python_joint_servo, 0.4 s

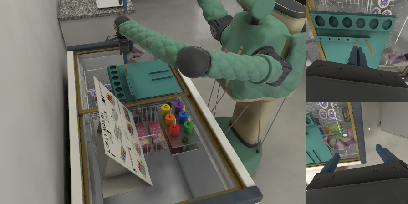R joints -11 117 24 104 119 -94 23, 632 -555 273, 0 0 -100, 0 -100 0, 110. L joints 114 13 -102 93 -67 83 -118, 726 -151 133, 0 0 -100, -25 -97 0, 5. Torso joints 474. Base. Camera 967 1026 906, -24 -70 -67, -95 32 0
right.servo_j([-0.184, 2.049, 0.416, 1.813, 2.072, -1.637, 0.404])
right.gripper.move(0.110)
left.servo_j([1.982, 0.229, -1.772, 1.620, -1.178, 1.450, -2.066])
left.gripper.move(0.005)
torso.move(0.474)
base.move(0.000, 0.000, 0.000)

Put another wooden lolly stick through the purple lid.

left.servo_j([2.020, 0.243, -1.738, 1.609, -1.141, 1.500, -2.079])
left.gripper.move(0.000)
